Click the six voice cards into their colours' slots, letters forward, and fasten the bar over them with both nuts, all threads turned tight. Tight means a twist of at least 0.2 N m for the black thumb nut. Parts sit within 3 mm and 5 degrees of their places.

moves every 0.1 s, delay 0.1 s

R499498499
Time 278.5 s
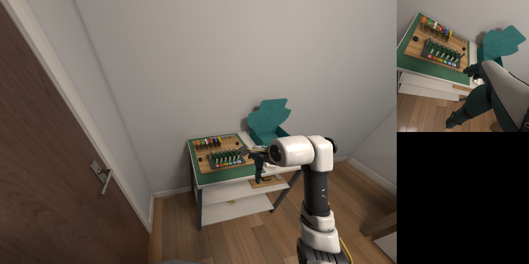C536 R551607336500600500511500599096t515488623i521606624m504606625r487607622l472604602e574619268 E507535

R499495499
R499489499e502490499
R498480499e501482498
R498472500e501475499
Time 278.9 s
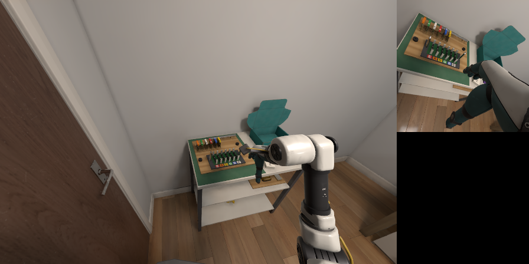C536 R551606336500600500511500599096t515488623i521606624m504606625r487607622l472604602e574618269 E507535

R498474499e501475499
R499477499e501477498
R499479499e502479497
R499483500e501481495
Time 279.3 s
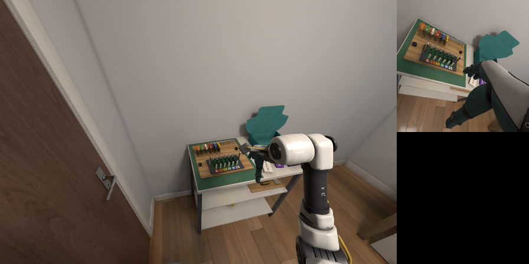C535 R551605337500600500511500599096t515488623i521606624m504606625r487607622l472604602e574618271 E507535

R499490500e501487493
hold
hold
hold
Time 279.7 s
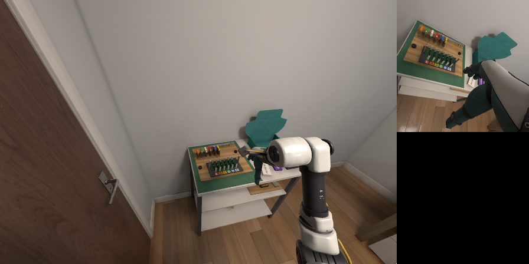C535 R551608338500600500511500599096t515488623i521606624m504606625r487607622l472604602e574619269 E507535

hold
hold
Rm500497500
Ri498500500m500480498r500487501l500497502
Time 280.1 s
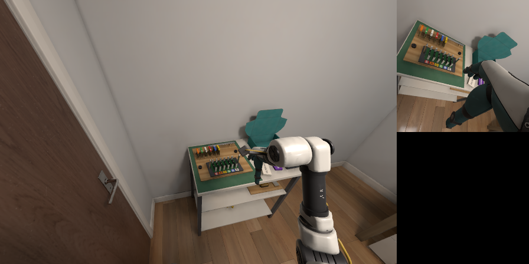C535 R551607338500600500511500599096t515488623i521606624m504606625r487607622l472604602e574619269 E507535

Ri496500500m501453483r500460494l502476507
Ri495500500m502445459r502440468l506444494
Rm502463455r503451451l507441464
Ri498500500m501487469r502478455l504465454
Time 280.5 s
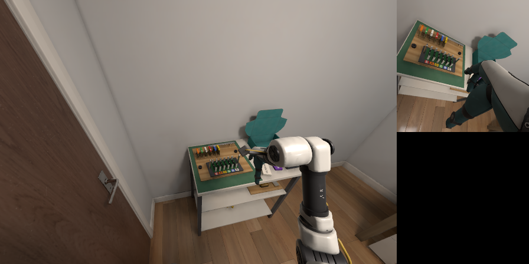C535 R551607338500600500511500599072t515488623i516604624m506546587r489544591l478546594e574619269 E507535

Rr501496477l501493469
Rl500501487
R498498499r500500498
Rr500500498
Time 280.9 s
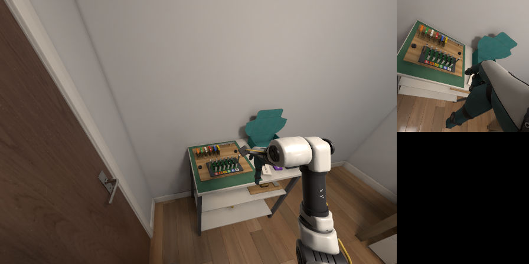C535 R551607338500600500511500599072t515488623i515605624m506544575r490540568l478539561e574619269 E507535

R497498500501500501500
R495498501501500502500
R494499502502500503500
R491499504503500504500
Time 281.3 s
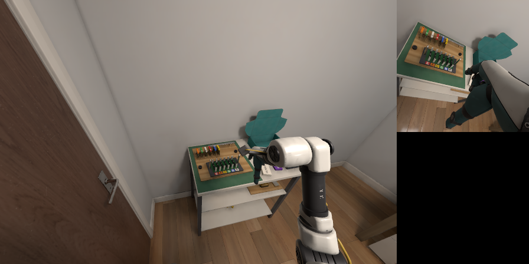C535 R550607338497600501511499599072t515488623i515606624m506544575r490540566l478539560e574619269 E507535

R489498505504500506500
R486497506505500508500
R484497506505500510500
R482497506506500511500
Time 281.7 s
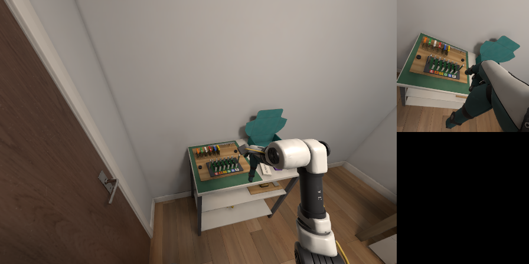C535 R544607341486599508511494599072t515488623i515606624m506544575r490540566l478539560e573621268 E507535

R481496506506500513500
R479494507506501515500
R477493507506501517500
R475491506507501520500
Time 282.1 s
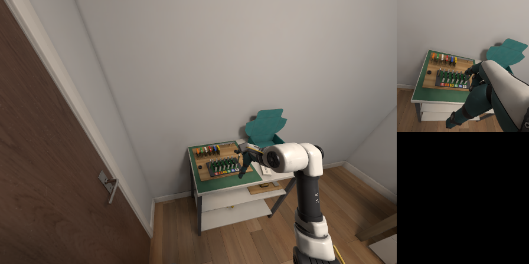C535 R535605345466593516514488598072t515488623i515606624m506544575r490540566l478539560e571623265 E507535

R475488505507501522500
R475485505506502524500
R476483504506502526500
R477480503505502529500
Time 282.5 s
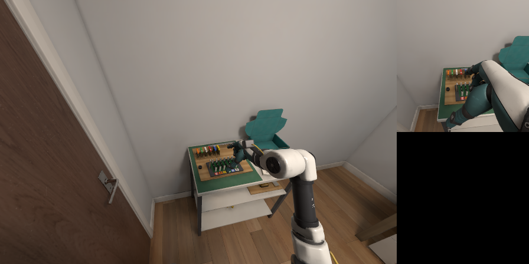C535 R524599347437574525521486597072t515488623i515606624m506544575r490540566l478539560e569626261 E507535

R480477502504503531500
R483474502503503534500
R487472501502503536500
R493471500501503538500
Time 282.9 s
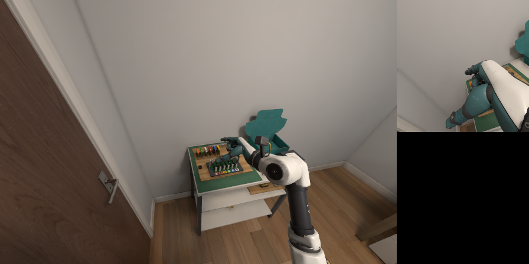C535 R516587349411535530531494595072t515488623i515606624m506544575r490540566l479539560e566629256 E507535

R500470500500504539500
R507469500500504541500
R515470500499504544500
R523474500498504546500
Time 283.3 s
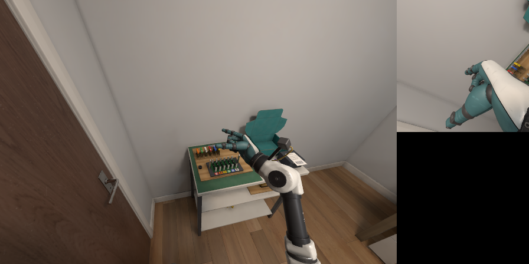C535 R519573349409479536533515593072t515488623i515606624m506544575r490540566l478539560e563632250 E507535

R531478501497504546500
R539484501497505547500
R547491500497506549500
R553500499497506550500
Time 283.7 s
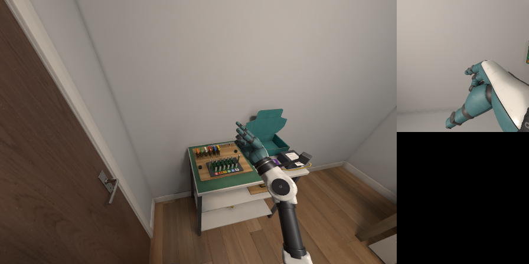C535 R537564350445429543520539590072t515488623i515606624m506544575r490540566l479539560e560635243 E507535

R558509498497507550500
R561520497497508551500
R562531494498510550500
R562542491498512550500
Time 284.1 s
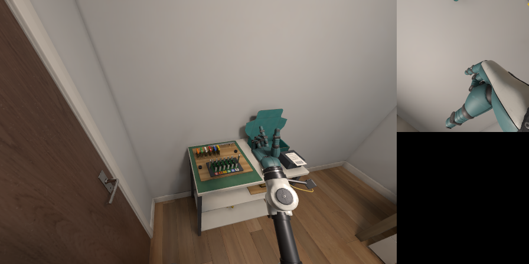C535 R562570349502413549499549587072t515488623i515606624m506544575r490540566l479539560e557636237 E507535

R560550486499513549500
R554541483505511550500
R547524483512508551500
R540514486517507550500
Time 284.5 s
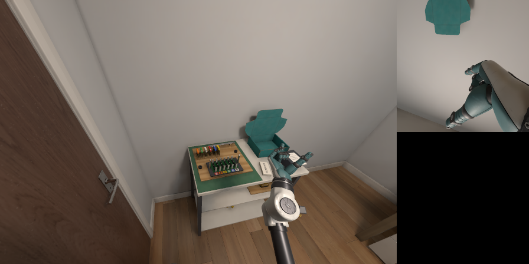C535 R593590342572443539477533591072t515488623i515606624m506544575r490540566l479539560e554638231 E507535

R533515488518506549500
R527518489519506548500
R521520490519507546500
R516522491518508545500
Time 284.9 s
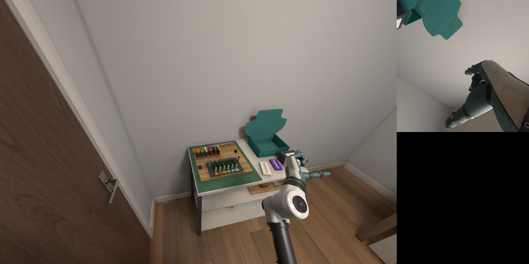C535 R606601337597497523477490597072t515488623i515606624m506544575r490540566l478539560e555637233 E507535

R510523493517508543500
R505524494516509541500
R505524492513512537500
R507523488508513532500
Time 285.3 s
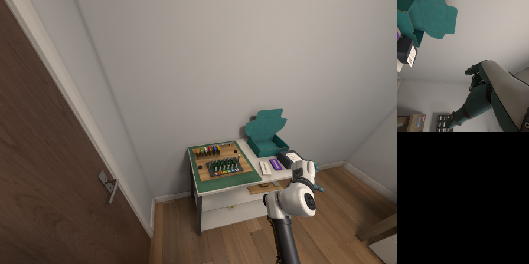C535 R610612334588544517500464593072t515488623i515606624m506544575r490540566l478539560e556637235 E507535

R508522486505514529500
R506519486504514526500
R503517486504515524500
R500516486503515522500
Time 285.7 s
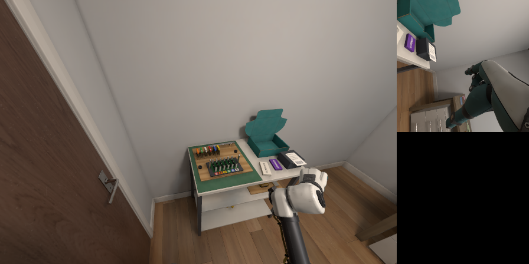C535 R612624327562578505538465585072t515488623i515606624m506544575r490540566l478539560e563635236 E507535

R499514487502514520500
R498512487501514519500
R497509487500513517500
R496508487499512514500
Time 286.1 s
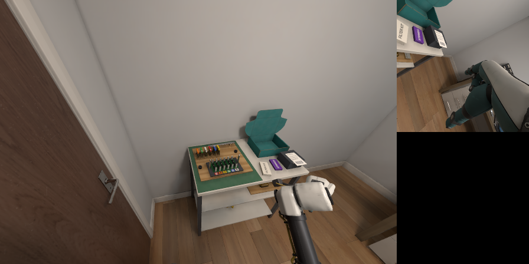C535 R611631321538592496563477574072t515488623i515606624m506544575r490540566l478539560e569633237 E507535

R496506488499512512500
R496505489499511511500
R497504490499510510500
R497503491498509508500
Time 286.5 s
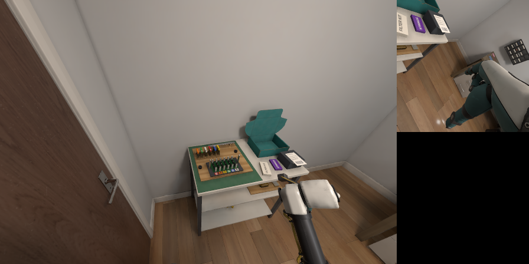C535 R609634316521597490577490563072t515488623i515606624m506544575r490540566l478539560e573632237 E507535

R497502492498508507500
R497501493499507505500
R497500494499505504500
R497500495499504503500
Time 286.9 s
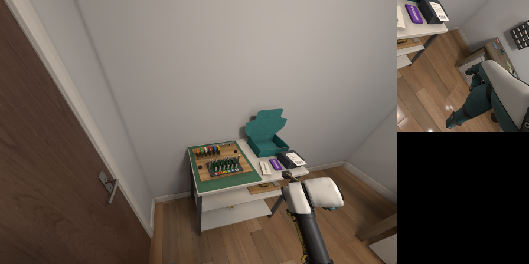C535 R608635312512598487583498555072t515488623i515606624m506544575r490540566l478539560e575631238 E507535

R497499497499503502500
hold
hold
hold
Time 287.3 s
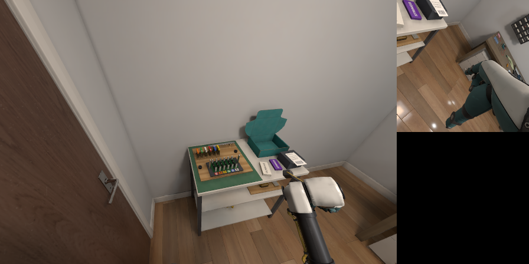C535 R607635311509599486585500553072t515488623i515606624m506544575r490540566l478539560e575630238 E507535

hold
hold
R498497500
hold
R498498500
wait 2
B500499502
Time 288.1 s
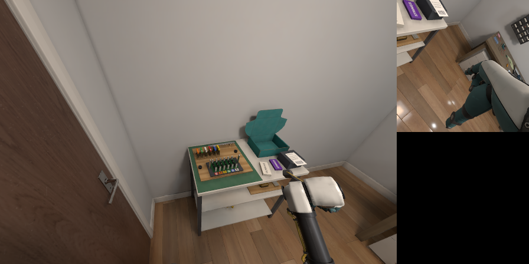C535 R607635311509599486585500553072t515488623i515606624m506544575r490540566l478539560e575631238 E507535

B501496507
B501491515
B502486524
R501500500500500501500 B503482533
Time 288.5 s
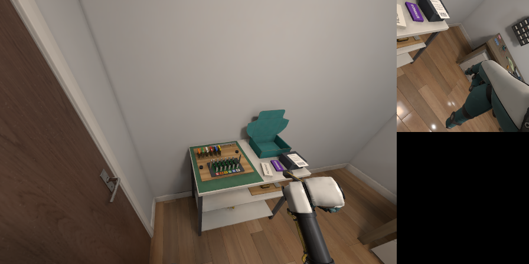C535 R608635311510599486585499553072t515488623i515606624m506544575r490540566l478539560e577630239 E507535

B504478540
B504473547
B505470553
R499498501 B506467560
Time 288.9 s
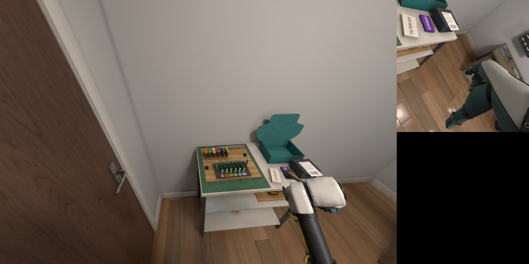C535 R608635311509599486585500553072t515488623i515606624m506544575r490540566l478539560e578630240 E507535

B507464565
B507461570
B508458574
B508457577
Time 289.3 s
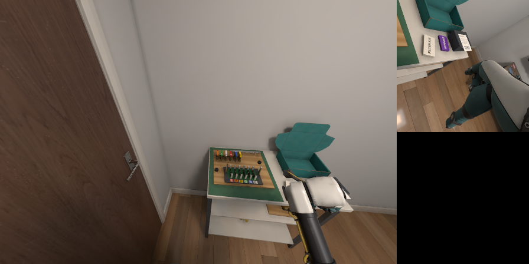C535 R607635311509599486585500553072t515488623i515606624m506544575r490540566l478539560e578630241 E507535

B509456579
B509454582
B509453583
B509454582
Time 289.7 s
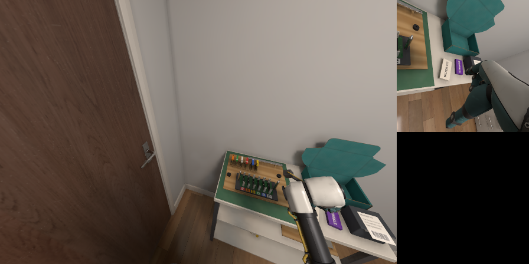C535 R607635311509599486585500553072t515488623i515606624m506544575r490540566l478539560e578630241 E507535

B509455582
B509456580
B509457577
B508459573
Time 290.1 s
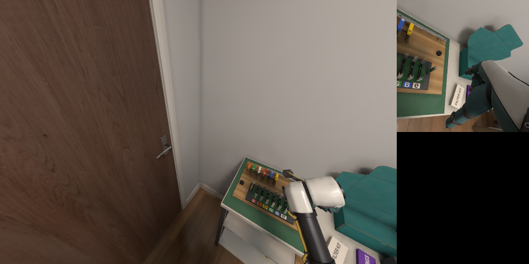C535 R607635311509599486585500553072t515488623i515606624m506544575r490540566l478539560e577630241 E507535

B507462569
B507464564
B506467559
B505470553
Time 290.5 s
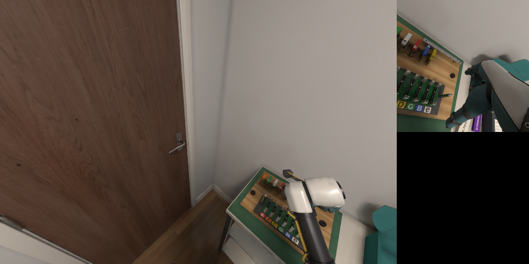C535 R607635311509599486585500553072t515488623i515606624m506544575r490540566l478539560e574630239 E507535

B504475546
B504478539
B503483531
B502487523
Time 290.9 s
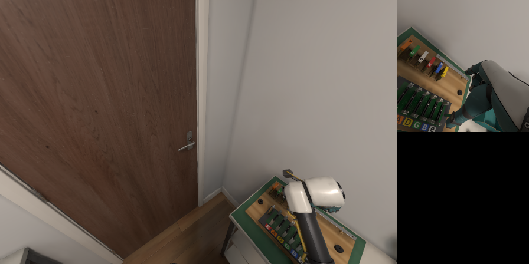C535 R606635311509599486585500553072t515488623i515606624m506544575r490540566l478539560e574631239 E507535

B501492515
B500496507
hold
hold
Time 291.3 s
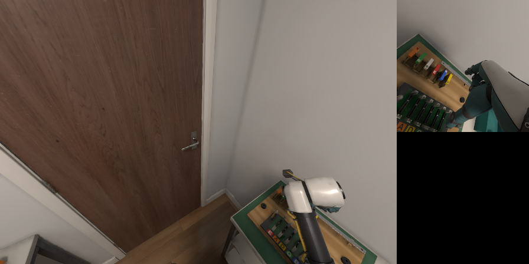C535 R607635311509599486585500553072t515488623i515606624m506544575r490540566l478539560e574631238 E507535

hold
hold
hold
E495501
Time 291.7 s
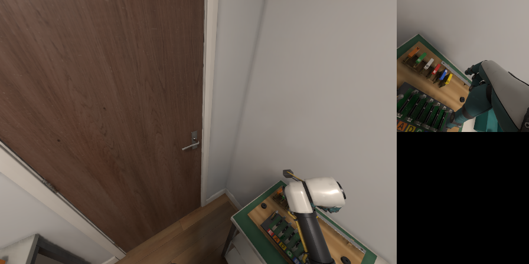C535 R607635311509599486585500553072t515488623i515606624m506544575r490540566l478539560e575630238 E507535

E476506
E445514
E411523
E384530
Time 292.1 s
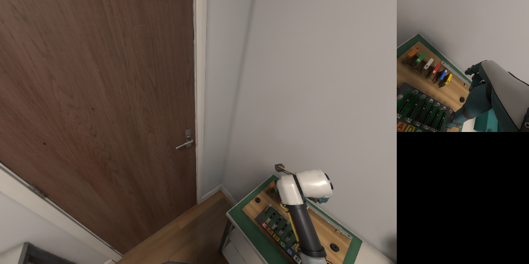C537 R595634326510599487577500564072t515488623i515606624m506544575r490540566l478539560e573630249 E499537

E368534
E367534
E380531
E408524
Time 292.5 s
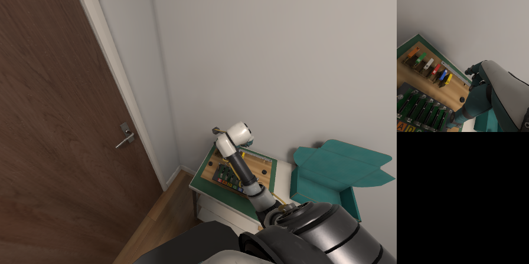C545 R529631365516599494532500595072t515488623i515606624m506544575r490540566l478539560e550626288 E467545

E444515
hold
hold
hold
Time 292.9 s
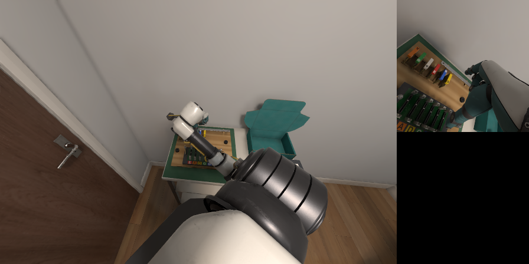C549 R494630370517599499507500600072t515488623i515606624m506544575r490540566l478539560e534625301 E453549

hold
hold
hold
R489505507t500505501i500495501
R479511515500500498500t500512502i500489502
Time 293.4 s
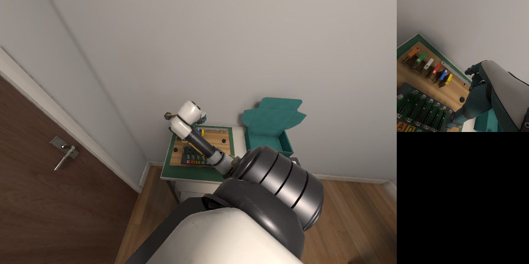C549 R491631371517599499507500600070t515489623i515604624m506544575r490540566l478539560e531625301 E453549

R472515520500500496500t500514501i500486501
R471516521500500494500t500512500i500487500
R472516520501500492500t500510500i500489500
R474514519501499492500t500505500i500494500l500500499
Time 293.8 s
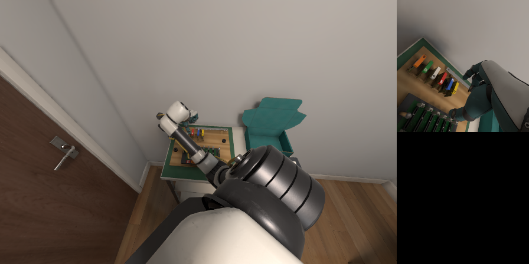C549 R480638380525597498507500600045t515505625i515586625m506544575r490540566l478539560e512626300 E453549

R476513517500499492500t501522498i501478498m501500497r500501498l501501498
R478512516500500492500t500506500i500493500m500500499r500501500l500500499
R479512515501500492500t500498500i500505500m500500501r500500501
R479511515501500493500l500500501
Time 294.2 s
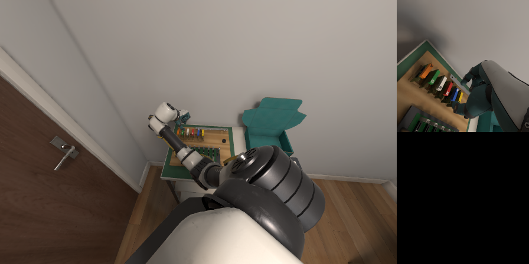C549 R471644387536593498506500600030t515515625i516577625m506544574r490540566l478539559e498621303 E453549

R480511514501500494500m500500501
R481511514501499494500
R482514513500499494500
R484517511500500495500
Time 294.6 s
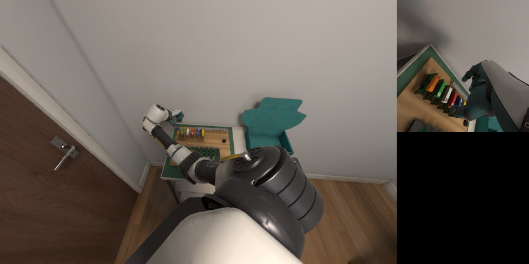C549 R463650394545589498506499600038t515511625i516583625m506544575r490540566l479539560e488615307 E453549

R489520507501500497500
R494520503501500498500
R498513500
R499503499
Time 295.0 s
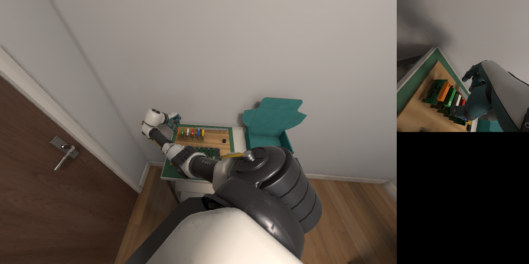C549 R460658396549587499506498600038t515511625i516583625m506544575r490540566l479539560e484611308 E453549

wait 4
R501498499
hold
hold
hold
R500508498500499500500
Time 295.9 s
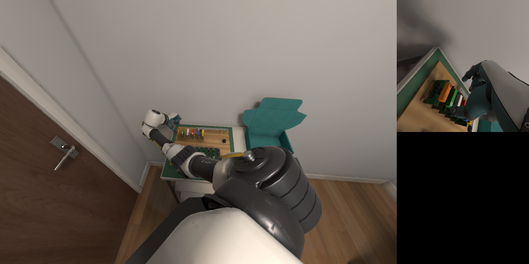C549 R460658396548588499506498600038t515511625i516583625m506544575r490540566l479539560e484611308 E453549

R500517498
R500520498
R500515498
R500508498
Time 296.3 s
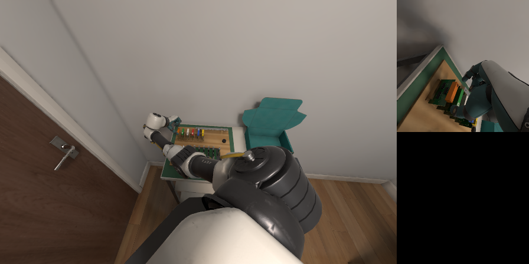C549 R460665396549587499505498600038t515511625i516583625m506544575r490540566l479539560e484611308 E453549

hold
hold
hold
R500499498t500506500i500495500
hold
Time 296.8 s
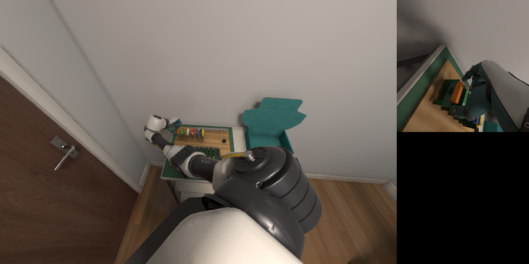C549 R460666396548587499505498600038t515511625i516583625m506544575r490540566l479539560e484611308 E453549

R500499499t500505500i500495500
Rt500504500i500495500
Ri500495500
Rt500501500i500499500
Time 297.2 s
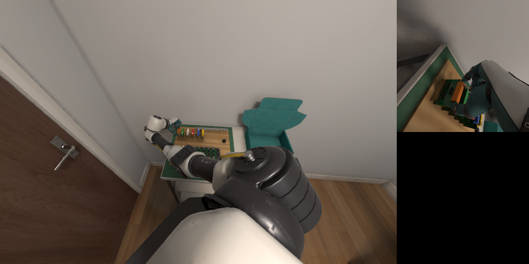C549 R460667396548587499505498600029t515516625i515577625m506544575r490540566l479539560e484611309 E453549

Rt500507499i500494499m500500498r500500498l500500499
R501495499t501512498i501489498m500500497r500500497l501500497
R501485498t501514498i501486498m500500497r500500497
R500473498500499500500t500515497i501485497m500500497r500500497l501501497
R500465498500497502500m500500497r500500497
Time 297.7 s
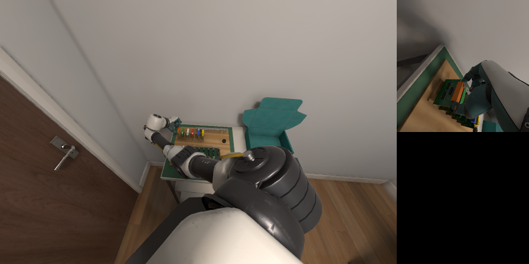C549 R460663396548588499505498600027t515518624i515576625m506544571r490540563l479539557e484611308 E453549

R501463498500496504500t501515497m500500497r500500497l500500498
R502470497498493506500i502485498m500500497r500500497l500500498
R503477497497489507500
R505482495496485506500m500500497r500501497l500501498
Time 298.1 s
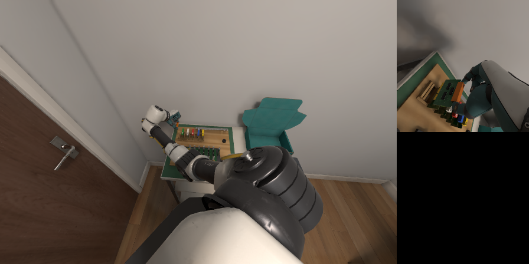C549 R461650395541591502494501600027t515518624i515576625m506544567r490540559l479540554e490616307 E453549

R505483493496481505500
R506485490496478504500m500500497l500501498
R508486488495474502500m500501498r499501499
R510488485495469500500
